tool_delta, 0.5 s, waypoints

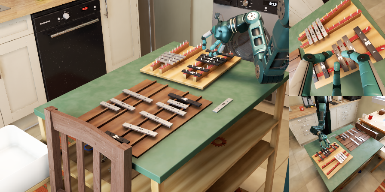R 255 694 1657, -43 81 39, 87 49 -7, 30, tips 0 -23 152, 20 12 153, -20 12 153. Base. Camera 802, -2 48 87, 100 5 0

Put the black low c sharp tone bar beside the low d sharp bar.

R451482487491555407501t500500500i500500500m500500500 B500500500
